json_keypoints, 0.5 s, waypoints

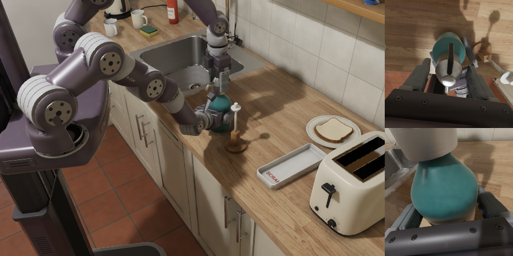R 512 211 71, 54 76 -36, 81 -58 0, 94. L 509 208 196, 0 0 -100, 32 -95 0, 68. Base. Camera 342 -906 907, 4 78 -63, 99 -11 -6
{"right": {"points": [446.6, 120.0, 114.5, 465.4, 244.2, 71.5, 558.1, 177.8, 71.2]}, "left": {"points": [509.3, 208.0, 315.6, 523.0, 166.1, 195.6, 494.5, 249.3, 195.5]}, "base": [0.0, 0.0, 0.000]}

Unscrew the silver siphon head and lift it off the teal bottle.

{"right": {"points": [447.5, 120.2, 114.6, 466.2, 244.5, 71.4, 558.9, 178.2, 71.2]}, "left": {"points": [509.2, 207.7, 302.1, 523.4, 165.8, 182.2, 494.7, 249.0, 182.1]}, "base": [-0.1, -0.1, 0.000]}
